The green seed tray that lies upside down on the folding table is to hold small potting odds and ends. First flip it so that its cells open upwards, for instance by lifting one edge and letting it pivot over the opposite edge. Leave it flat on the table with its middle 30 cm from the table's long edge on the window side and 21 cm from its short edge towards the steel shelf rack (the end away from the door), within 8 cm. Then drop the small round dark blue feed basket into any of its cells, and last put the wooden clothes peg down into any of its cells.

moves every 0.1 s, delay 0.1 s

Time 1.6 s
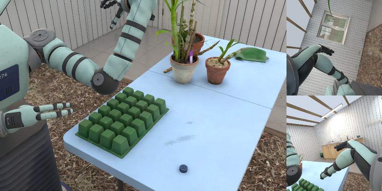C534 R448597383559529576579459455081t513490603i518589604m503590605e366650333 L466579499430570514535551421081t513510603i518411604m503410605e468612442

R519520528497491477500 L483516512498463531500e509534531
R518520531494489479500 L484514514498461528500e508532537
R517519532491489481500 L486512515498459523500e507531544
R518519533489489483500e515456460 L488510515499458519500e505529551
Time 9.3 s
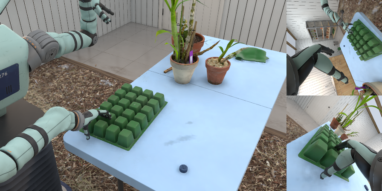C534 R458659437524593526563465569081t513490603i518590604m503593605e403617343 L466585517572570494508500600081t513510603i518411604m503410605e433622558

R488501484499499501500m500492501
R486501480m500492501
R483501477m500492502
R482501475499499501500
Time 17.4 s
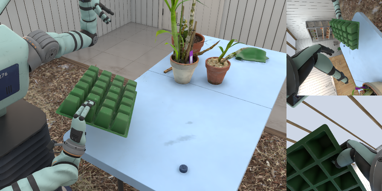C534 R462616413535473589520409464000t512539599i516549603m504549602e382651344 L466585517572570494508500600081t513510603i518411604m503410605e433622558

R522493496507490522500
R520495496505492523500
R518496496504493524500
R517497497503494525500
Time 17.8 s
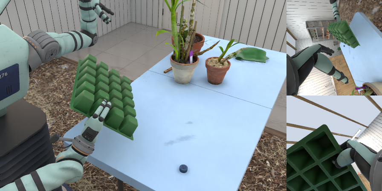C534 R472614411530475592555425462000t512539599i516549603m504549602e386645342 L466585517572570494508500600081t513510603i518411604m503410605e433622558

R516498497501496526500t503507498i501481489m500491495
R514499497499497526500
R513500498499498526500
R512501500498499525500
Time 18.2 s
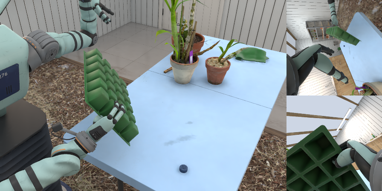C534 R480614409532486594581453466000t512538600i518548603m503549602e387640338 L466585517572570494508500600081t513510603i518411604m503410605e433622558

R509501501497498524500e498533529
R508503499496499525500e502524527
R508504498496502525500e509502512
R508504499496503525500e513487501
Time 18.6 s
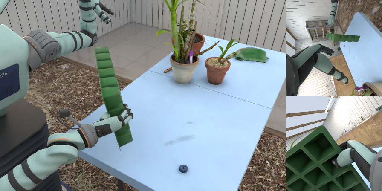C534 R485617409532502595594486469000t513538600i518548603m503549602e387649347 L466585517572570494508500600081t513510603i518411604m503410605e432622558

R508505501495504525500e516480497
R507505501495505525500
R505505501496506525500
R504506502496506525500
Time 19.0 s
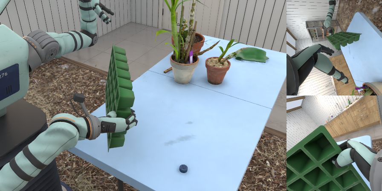C534 R489620409533521592591520463000t513538600i518548603m503549602e393641346 L466585517572570494508500600081t513510603i518411604m503410605e433622558

R504507502495507524500
R503507502496509524500
R502508503497511523500
R501509504497512522500t503508497i499481488m501490494
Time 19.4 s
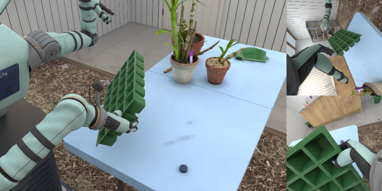C534 R491625410534538586572549450000t513538600i518548603m503549602e401628346 L466585517572570494508500600081t513510603i518411604m503410605e432622558

R500509504498513522500
R499510504499514521500e515472512
R498510505499515520500
R497510505500517519500
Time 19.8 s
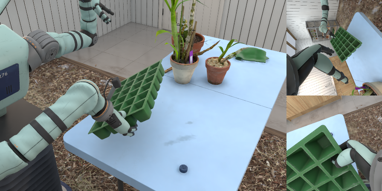C534 R491630411536551578540567437000t513538600i517548603m504549602e407616350 L466585517572570494508500600081t513510603i518411604m503410605e432622558

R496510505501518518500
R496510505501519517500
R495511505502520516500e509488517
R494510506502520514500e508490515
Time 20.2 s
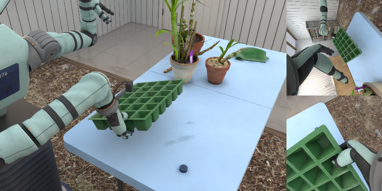C534 R490636413542561567501574433000t513538600i517548603m504549602e412609357 L466585517572570494508500600081t513510603i518411604m503410605e432622558

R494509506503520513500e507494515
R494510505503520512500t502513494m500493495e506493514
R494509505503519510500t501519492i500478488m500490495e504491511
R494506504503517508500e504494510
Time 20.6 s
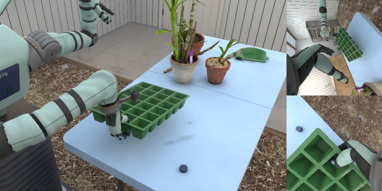C534 R488642415549567556466573441000t515535601i516546602m503547601e415605363 L466585517572570494508500600081t513510603i518411604m503410605e433622558

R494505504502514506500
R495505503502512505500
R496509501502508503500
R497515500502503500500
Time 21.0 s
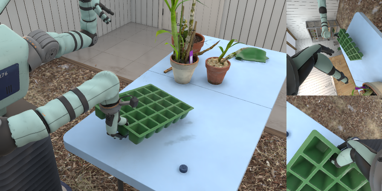C534 R487645417553570548448571453000t515535602i517546603m501546602e416604366 L466585517572570494508501600081t513510603i518411604m503410605e432622558

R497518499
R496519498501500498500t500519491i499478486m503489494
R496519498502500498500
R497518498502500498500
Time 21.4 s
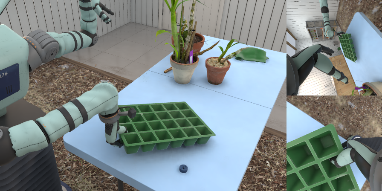C534 R486654416555568548449573455000t514535602i517546602m501546602e415610365 L466585517572570494508501600081t513510603i518411604m503410605e432622558

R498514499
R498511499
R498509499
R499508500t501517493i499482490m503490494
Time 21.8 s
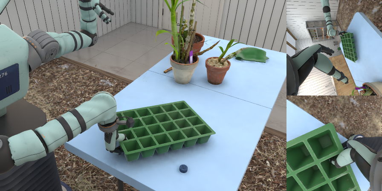C534 R486661416556566549450575456000t513534602i518547602m501546603e414616363 L466585517572570494508500600081t513510603i518411604m503410605e432622558

R500504502497499504500t500507498i499492497m502496498
R501498503494499507500t500500499i500500501m500501500
R501495503492500508500t500500499i500501500
R500497501491500509500i501498499
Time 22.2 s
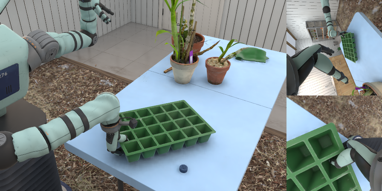C534 R486662416553571547447571453005t512531602i517550604m501547603e415615366 L466585517572570494508500600081t513510603i518411604m503410605e432622558

R498498499490500510500t500502500i500498499m500501500
R497498499491500509500t501500500i500500499m499503500
R497498499492500509500t500492501i500508501m499512501
R496498498492500508500t500490501i500512501m501514501
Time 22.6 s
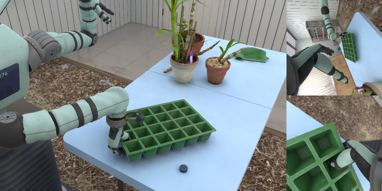C534 R486662416542583538438556445012t513527603i518553604m500550603e418608376 L466585517572570494508500600081t513510603i518411604m503410605e432622558

R497497499494500505500t500488501i500513501
Rt500493501m503504501e500505510
Rt500498500i500502500e499512504
R497499498499500501500i500500501
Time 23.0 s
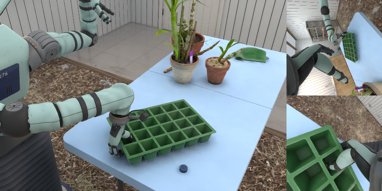C534 R485662415536588532434548442035t513516604i518565605m502562605e419607384 L466585517572570494508501600081t513510603i518411604m503410605e433622558

R495499497497500502500m501500500
R493495496497500503500
R492489495
R492482494t500499500i500499499
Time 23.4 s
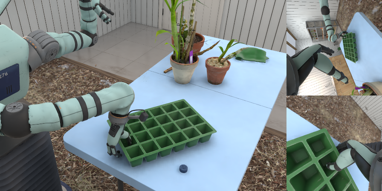C534 R484661414533590529433544441034t513517604i518565606m503562605e419607385 L466585517572570494508501600081t513510603i518411604m503410605e433622558

R492477493i500498499
R492472494i500497499
R493465495i500498500
R493463495
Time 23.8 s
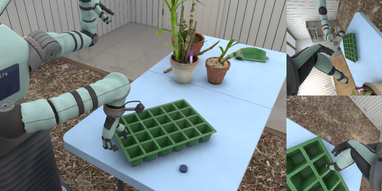C534 R481650411533590529433544441034t513516604i518563605m503562605e419602378 L466585517572570494508501600081t513510603i518411604m503410605e433622558

R492465494
R491471494
R493478495
R495485496
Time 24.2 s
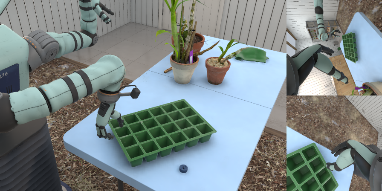C534 R478637409533590529433544441033t513516604i518562605m503562605e418592373 L466585517572570494508501600081t513510603i518411604m503410605e433622558

R497492498
hold
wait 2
Lm500503500
Li498500500m500520498
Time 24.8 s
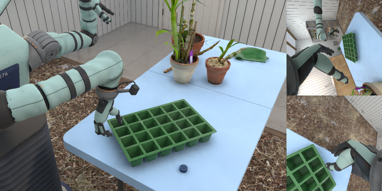C534 R477634408533590529433544441033t513516604i518562605m503562605e417590372 L466585517572570494508501600081t513510603i518411604m503410605e433622558

Li496500500m500543484
Li496500500m501548463
Li497500500m502532462
Lm502513474
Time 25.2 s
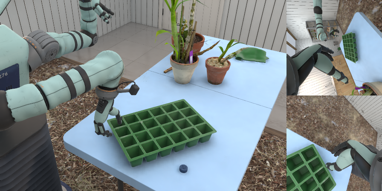C534 R477634408533590529433544441033t513516604i518562605m503562605e417590372 L466585517572570494508500600067t513510603i515411604m503450591e433622558

hold
Lm500501495
Rt500499500i500501500m500502500 Lt500499500i500501500
R494496496 L501498493501500501500t500493501i500507501
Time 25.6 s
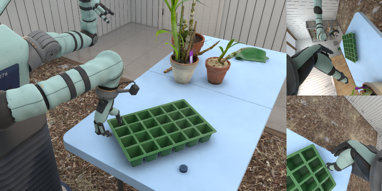C534 R477634408533590529433544441033t513516604i518562605m503562605e417590372 L466585517572570494508501600061t513510603i513411604m505463565e433622558

R488493492501500499500t500498500i500502500m500503500 L505497484501499504500t500489501i500512501
R482491488502500498500t500497500i500503500m500503500 L509497474500499506500t500485501i500515501
R477488484502500498500m500502500 L512497465500498508500t500487500i500514500
R472486480502500498500t500494500i500506500m500505500 L516500457499497510500t500488500i500513500
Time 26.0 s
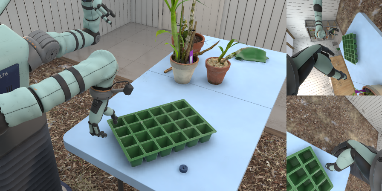C534 R473632405535589530434546441037t512515604i518564605m503565605e415589364 L469585510567574495507500600045t513500605i513423605m505463563e437619556

R467484477503500498500t500498500i500502500m500501500e482503461 L518503451498496510500t500496500i500504500
R465485476503500497500t500493500i500506500m500506500 L519506447497496510500t500485499i500514499m500500498
R464487474503500497500t500499500i500501500m500501500 L520510446496496510500t500497500i500502500m500501500
R462488474504500497500t500494500i500506500m500506500 L520513447495496510500t500496500m500501500
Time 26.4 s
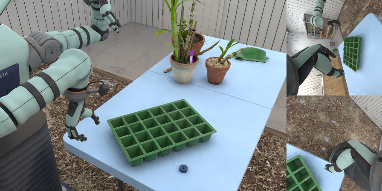C534 R460626396539586533436552443045t512511604i518568605m503568605e407590346 L477587489555584498501502600028t513490605i513434605m505463562e449611550

R462489474504500497500t500499500i500501500m500501500 L520516448495496509500m500500501e520488483
R463490475504500497500t500494500i500506500m500506500 L521518448495496507500
R464491476504500498500t500499500i500501500m500501500 L522519449495497506500
R468492478503499498500t500494500i500506500m500506500e468508476 L522520451496497505500
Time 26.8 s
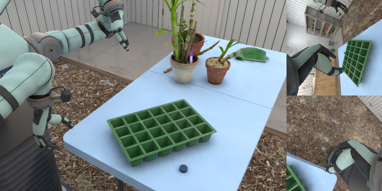C534 R444621384545581538440559446053t512507604i518572605m503572605e392592330 L486595465542591497493507600024t513486605i513435605m505464562e457604543

R473493482503499498500t500498500i500501500m500501500 L523522452496497504500
R479494486502500499500t500494500i500506500m500506500 L524523453495497503500e528504467
R485495490501500499500t500490500i500509500m500510500 L524524453496498502500
R492497495501500500500t501487499i500510500m500513500 L525526452497498501500
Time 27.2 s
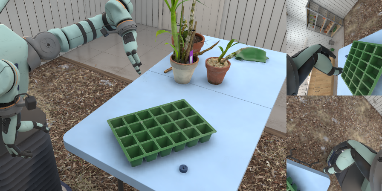C534 R431618375548577542443564449061t512502604i518576605m503576605e379595321 L497605443535594495487510599024t513486605i513435605m505463562e466597533

Ri500508499 L525526453498498499500
Ri500505499 L523528455499498498500
L523530456500498497500
L524533458501497496500
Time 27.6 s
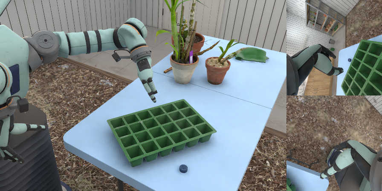C534 R430618374548577542442564449081t513490603i518587605m503589605e377595320 L508617422534594495484511598024t513486605i513435605m505463562e477607514

L523536460502497495500
L521538464503497494500
L519540468504497494500
L515539475505498495500
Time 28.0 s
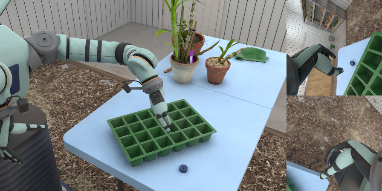C534 R430618374548577542442564449081t513489603i518589604m503589605e377595320 L519634404539592501480508598024t513486605i513435605m505463562e481615495

L511535483505498495500
L507528490504499496500
L503521494503500497500
L501512497502500498500
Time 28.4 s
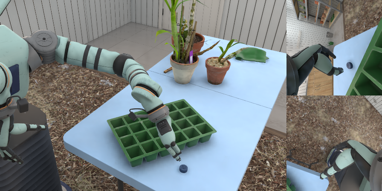C534 R429618374548577542442564449081t513489603i518589604m503589605e377595320 L525649396545589509478502597024t513486605i513435605m505463562e480621485

hold
hold
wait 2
R500499502 L500499502
R501498503
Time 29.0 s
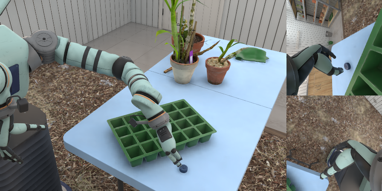C534 R429618374548577543443564449081t513489603i518589604m503589605e377595320 L525653395546588510478500597024t513486605i513435605m505463562e480623483

L500498502
hold
R499499501
hold
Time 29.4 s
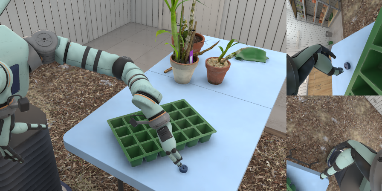C534 R430618374548577543443564449081t513489603i518589604m503589605e377595320 L525653395546588510478500597024t513486605i513435605m505463562e480623483

hold
hold
hold
hold
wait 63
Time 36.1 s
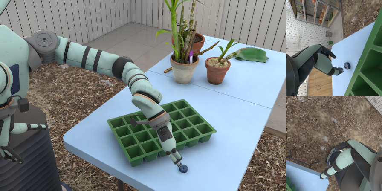C534 R430618374548577543443564449081t513489603i518589604m503589605e377595320 L525653395546588510478500597024t513486605i513435605m505463562e480623483

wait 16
L501502502
L502507502
L503511502
L505513502
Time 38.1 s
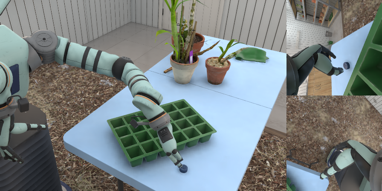C534 R430618374548577543443564449081t513489603i518589604m503589605e377595320 L526654395546588510478500597024t513486605i513435605m505463562e479624483

L505513503
L505512503
L505511503
L504510503t500497500i500502500
